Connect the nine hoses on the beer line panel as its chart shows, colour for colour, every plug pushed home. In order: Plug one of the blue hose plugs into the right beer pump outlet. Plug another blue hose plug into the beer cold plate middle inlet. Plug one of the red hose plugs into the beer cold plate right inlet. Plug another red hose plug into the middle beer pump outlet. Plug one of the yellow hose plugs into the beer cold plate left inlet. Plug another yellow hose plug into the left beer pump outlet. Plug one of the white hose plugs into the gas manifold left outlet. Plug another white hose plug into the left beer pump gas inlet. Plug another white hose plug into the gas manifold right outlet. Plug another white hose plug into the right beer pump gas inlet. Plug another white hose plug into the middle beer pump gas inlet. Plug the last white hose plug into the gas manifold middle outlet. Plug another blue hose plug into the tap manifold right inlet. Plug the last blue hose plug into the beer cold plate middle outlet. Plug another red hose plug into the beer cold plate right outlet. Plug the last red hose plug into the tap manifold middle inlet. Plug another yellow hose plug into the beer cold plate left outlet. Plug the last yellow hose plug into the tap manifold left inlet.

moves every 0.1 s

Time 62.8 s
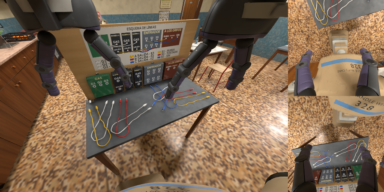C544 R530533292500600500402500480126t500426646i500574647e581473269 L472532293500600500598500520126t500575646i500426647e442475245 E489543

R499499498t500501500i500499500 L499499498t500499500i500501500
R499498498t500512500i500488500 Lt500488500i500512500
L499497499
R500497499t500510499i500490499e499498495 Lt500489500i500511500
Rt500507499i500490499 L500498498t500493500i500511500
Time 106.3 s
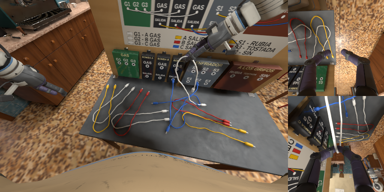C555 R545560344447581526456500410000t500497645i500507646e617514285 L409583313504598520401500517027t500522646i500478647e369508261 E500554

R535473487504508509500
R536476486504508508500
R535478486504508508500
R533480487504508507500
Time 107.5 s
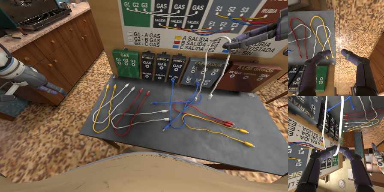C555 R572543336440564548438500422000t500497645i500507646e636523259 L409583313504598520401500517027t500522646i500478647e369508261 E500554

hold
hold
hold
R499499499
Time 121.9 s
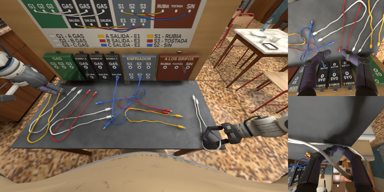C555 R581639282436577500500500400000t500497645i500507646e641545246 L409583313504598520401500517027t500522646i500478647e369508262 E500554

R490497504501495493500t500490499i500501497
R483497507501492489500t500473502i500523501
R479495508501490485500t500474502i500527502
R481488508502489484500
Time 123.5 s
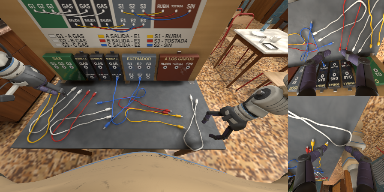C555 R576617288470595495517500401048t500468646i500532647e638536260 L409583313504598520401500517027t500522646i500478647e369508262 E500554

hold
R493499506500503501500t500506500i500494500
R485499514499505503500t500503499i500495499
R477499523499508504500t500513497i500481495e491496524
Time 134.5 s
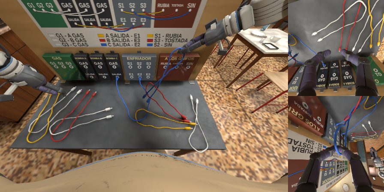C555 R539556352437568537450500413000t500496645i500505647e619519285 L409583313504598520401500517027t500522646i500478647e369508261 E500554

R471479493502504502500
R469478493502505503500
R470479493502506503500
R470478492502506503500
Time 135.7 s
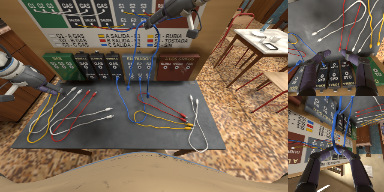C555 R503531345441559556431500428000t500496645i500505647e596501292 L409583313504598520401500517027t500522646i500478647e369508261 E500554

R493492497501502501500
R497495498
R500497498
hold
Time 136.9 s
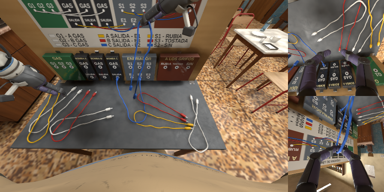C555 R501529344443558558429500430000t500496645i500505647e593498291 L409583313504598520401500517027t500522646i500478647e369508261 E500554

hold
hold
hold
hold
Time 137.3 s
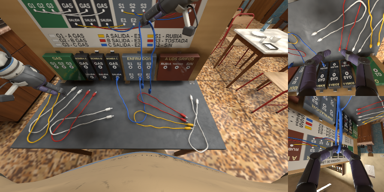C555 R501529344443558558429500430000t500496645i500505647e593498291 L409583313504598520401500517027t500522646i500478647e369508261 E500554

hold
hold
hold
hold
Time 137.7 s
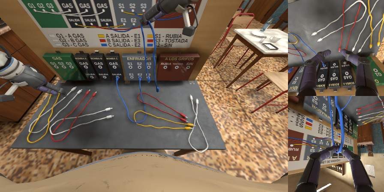C555 R501529344443558558429500430000t500496645i500505647e593498291 L409583313504598520401500517027t500522646i500478647e369508261 E500554

B500502498
B499510492
B497523484
B496536475
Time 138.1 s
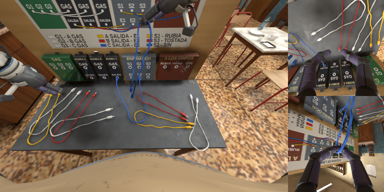C555 R501529344442557558429500430000t500496645i500505647e591498291 L408583313503598520401500517027t500522646i500478647e367508261 E500554

B495546468
B495551464
B495551464
B496545469
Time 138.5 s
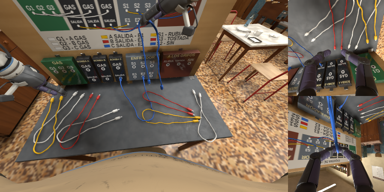C555 R501529344443558558429500429000t500496645i500505647e594498291 L409583313504598520401501517027t500522646i500478647e370508262 E500554

B496539473
B497526482
B498512492
hold
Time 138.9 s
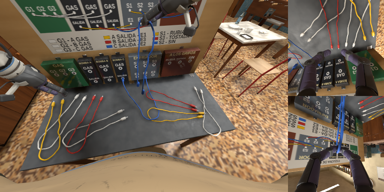C555 R502529344443558558429500430000t500496645i500505647e596498291 L410583313504598520401501517027t500522646i500478647e371507262 E500554

hold
hold
hold
R498498498
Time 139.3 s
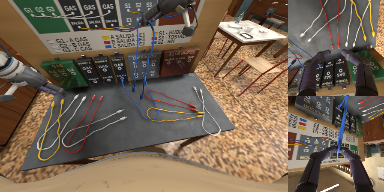C555 R501529344442558558429500429000t500496645i500505647e593498291 L409583313504598520401500517027t500522646i500478647e369508261 E500554

hold
hold
hold
hold
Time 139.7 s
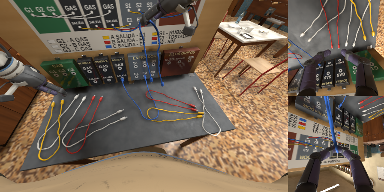C555 R501529344443558558429500430000t500496645i500505647e593498291 L409583313504598520401500517027t500522646i500478647e369508261 E500554

hold
R501499498
R500500493499499499500
R498502487498498498500
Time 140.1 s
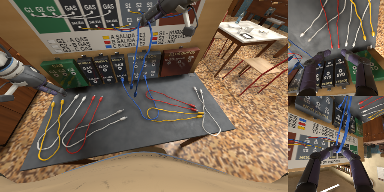C555 R501530343443558557429500429000t500496645i500505647e593498291 L409583313504598520401500517027t500522646i500478647e369508261 E500554

R495504479497497497500
R492506473496496496500
R489509466495494494500
R488511460494493493500
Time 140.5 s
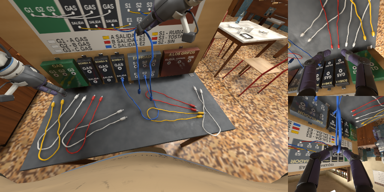C555 R498532335443564552433500426000t500496645i500505647e590495290 L409583313504598520401500517027t500522646i500478647e369508261 E500554

R488511458493493492500
R488512457492494491500
R490514458492496490500e477487495
R493518458491497489500e474487494
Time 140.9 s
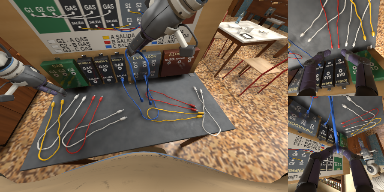C555 R492539315449576539440500420000t500496645i500505647e582490289 L409583313504598520401500517027t500522646i500478647e369508261 E500554

R496520459490500487500e472487492
R499521461489502487500e471485488
R501523461489503486500e470487488
R504524463489504486500e470492491
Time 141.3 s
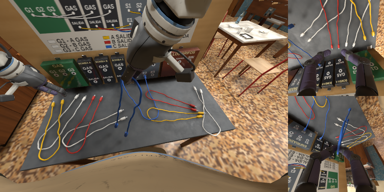C555 R492549298465590527439500421000t500496645i500505647e570484284 L409583313504598520401500517027t500522646i500478647e370508262 E500554

R513524470488508486500e478495492
R524524479487512486500e488497496
R534520490488515489500e501503504
R540517500489517491500e513503505
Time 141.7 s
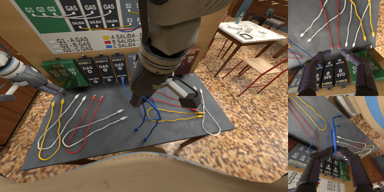C555 R499559289485597516429500430000t500496645i500505647e566483283 L409583313504598520401500517027t500522646i500478647e370507262 E500554

R543516505490517492500e519503504
R543516505491516493500e521506507
R543518505492514494500e524512511
R540520505493512496500e525515512
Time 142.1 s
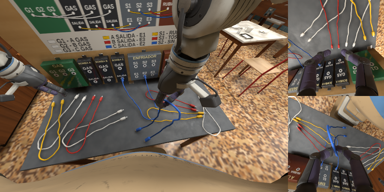C555 R519567291498600503413500451000t500496645i500505647e575486286 L409583313504598520401500517027t500522646i500478647e369508262 E500554

R539524505494510497500e526517512
R538525505495507497500
R538527504496506498500
R537528504497505498500
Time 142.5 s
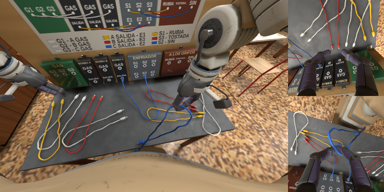C555 R535578294501600495407499462000t500496645i500505647e587494290 L409583313504598520401500517027t500522646i500478647e369508261 E500554

R536528504497505498500
R536530504497505498500
R533532504498504499500
R529534503498503499500e519523505
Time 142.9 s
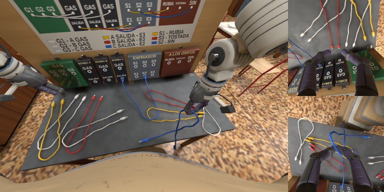C555 R549592296503599490405500469000t500496645i500505647e598504293 L409583313504598520401500517027t500522646i500478647e369508261 E500554

R527536503499503499500e516524505
R525537503499503499500e515526505
R524539502499503500500e514528504
R522539502500503500500
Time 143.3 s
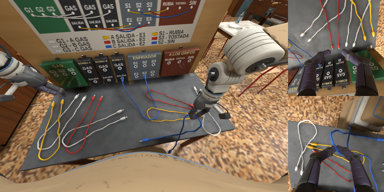C555 R560609297503599487404499473000t500496645i500505647e605515295 L409583313504598520401500517027t500522646i500478647e369508261 E500554

R519540502500503499500
R516541501500504499500
R511539501501504500500
R508537500501504500500
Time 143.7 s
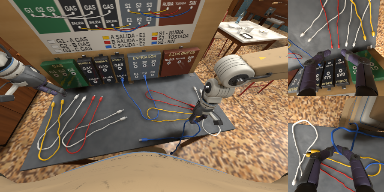C555 R567626298503599486402500478000t500496645i500505647e608528296 L409583313504598520401500517027t500522646i500478647e369508261 E500554

R505531500501503500500
R504525499501503500500
R502516500
R502509499
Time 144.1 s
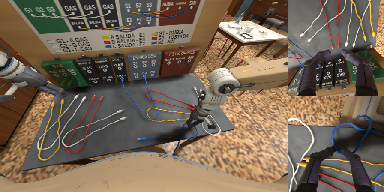C555 R568637298503599486402500482000t500496645i500505647e608536297 L409583313504598520401500517027t500522646i500478647e369508261 E500554

R501503499
hold
hold
hold
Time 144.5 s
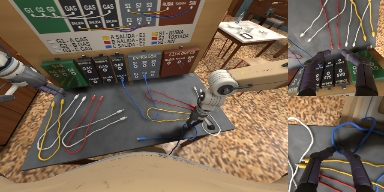C555 R569639299503599486402500482000t500496645i500505647e608537297 L409583313504598520401500517027t500522646i500478647e369508261 E500554

hold
R499499499
hold
R499499500
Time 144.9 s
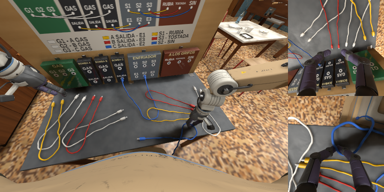C555 R568639299503599486402500482000t500496645i500505647e608537297 L409583313504598520401500517027t500522646i500478647e369508261 E500554

hold
hold
hold
R500493498
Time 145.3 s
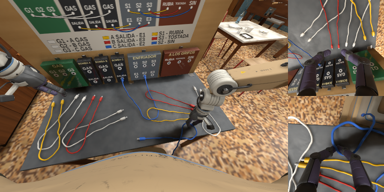C555 R568639299503599486402500482000t500496645i500505647e607537297 L409583313504598520401500517027t500522646i500478647e369508261 E500554

R498487498
R497480499500499500500
R496474500500498500500
R495468499500498500500
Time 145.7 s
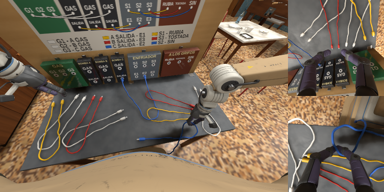C555 R567631299503599487402500481000t500496645i500505647e608532297 L409583313504598520401500517027t500522646i500478647e369508261 E500554

R493464498500498500500
R492463499500498500500
R490462499500497500500
R488462499500496500500
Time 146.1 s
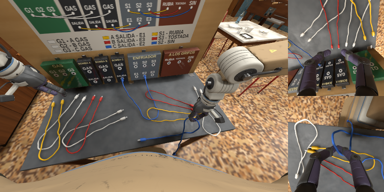C555 R563616299503599488403500477000t500496645i500505647e607522295 L409583313504598520401500517027t500522646i500478647e369508261 E500554

R485464498500496500500e487470498
R483466498500496500500e483465496
R481466498500496501500e483469495
R479467497501496501500
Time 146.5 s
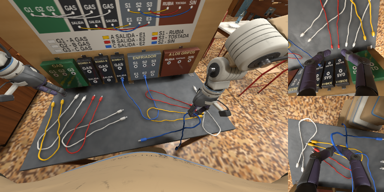C555 R556601298503599489404500471000t500496645i500505647e601509294 L409583313504598520401500517027t500522646i500478647e369508261 E500554

R479468497501496501500
R478468498501496501500
R477468498502495501500
R477469498502495501500
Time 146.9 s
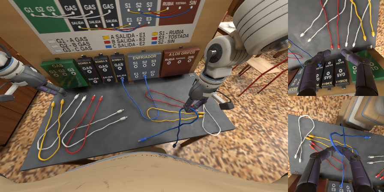C555 R546588298503600492406500465000t500496645i500505647e594500292 L409583313504598520401500517027t500522646i500478647e369508261 E500554

R476471498502495501500
R474473498503494502500
R473474499504494503500
R472476499505493503500e480483492
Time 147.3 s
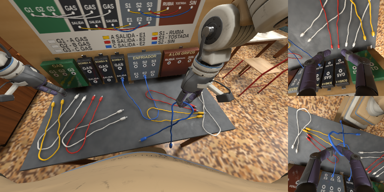C555 R535576298502600497409500457000t500496645i500505647e587493289 L409583313504598520401500517027t500522646i500478647e369508261 E500554

R470477499506493503500
R469479500506492504500
R469481501506492505500
R468482501507492505500
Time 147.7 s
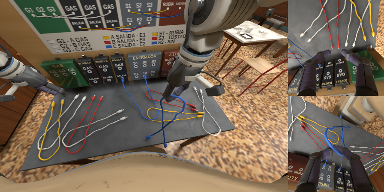C555 R522568298497600505415500447000t500496645i500505647e578487286 L409583313504598520401500517027t500522646i500478647e369508261 E500554

R467483501507492505500
R467485501507492505500
R466487501507492505500
R466491501506492505500
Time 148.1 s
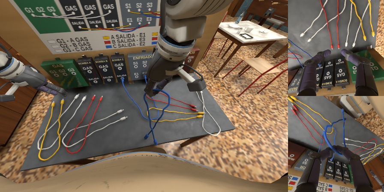C555 R507562299489598514422500438000t500496645i500505647e569484283 L409583313504598520401500517027t500522646i500478647e370508262 E500554

R465494501505492505500e479499496
R467497501505492505500e480500497
R469500501504493505500e480502499
R474501500503495504500e483504501
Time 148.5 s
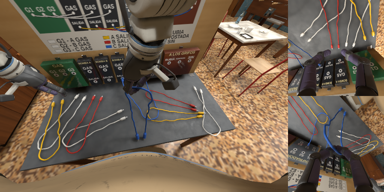C555 R492560301481596519429500429000t500496645i500505647e560484282 L409583313504598520401500517027t500522646i500478647e370507262 E500554

R480501500503496503500
R487501500502497502500
R493500500501498502500
hold
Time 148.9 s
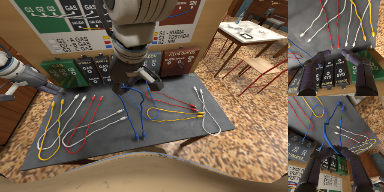C555 R485561301478595520433500426000t500496645i500505647e555485282 L409583313504598520401500517027t500522646i500478647e370507262 E500554

R500499498
hold
hold
R501499499
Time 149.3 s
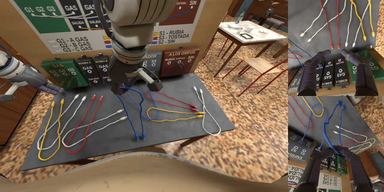C555 R484561301477595520433500426000t500496645i500505647e555485282 L409583313504598520401500517027t500522646i500478647e370507262 E500554

hold
hold
hold
hold
R503498498
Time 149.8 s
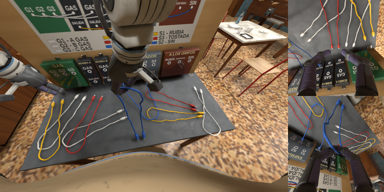C555 R484561301477595520433499426000t500496645i500505647e555485282 L409583313504598520401500517027t500522646i500478647e370507262 E500554

hold
R502499499
hold
hold
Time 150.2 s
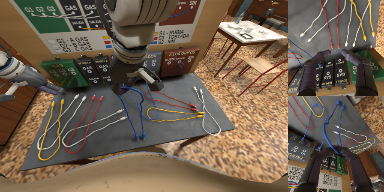C555 R485561301477595520433499426000t500496645i500505647e556485282 L409583313504598520401500517027t500522646i500478647e370507262 E500554

R506500499499502499500
R512500500498505498500
R519501501497509497500
R525503502496511495500
